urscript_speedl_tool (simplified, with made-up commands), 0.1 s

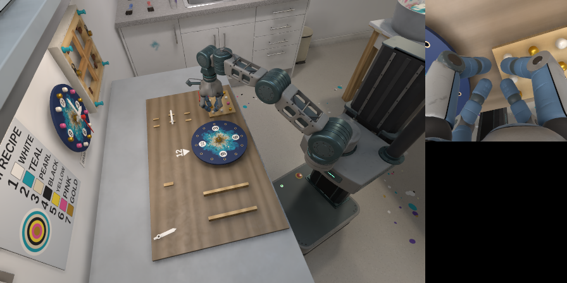R -46 751 830, 1 100 0, 77 0 64, 25, tips 0 -22 158, 21 0 157, 0 22 158, -22 0 158. Base. Camera 839, -5 77 63, 100 6 0

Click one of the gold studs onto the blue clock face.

speedl(in_tool([0.121, 0.101, 0.017, -0.06, 0.05, -0.81]), a=5)
rq_move(216)
set_thumb([0.000, 0.000, 0.000])
set_index([0.000, 0.000, 0.000])
set_middle([0.000, 0.000, 0.000])
set_ring([0.000, 0.000, 0.000])
set_base([0.000, 0.000, 0.00])
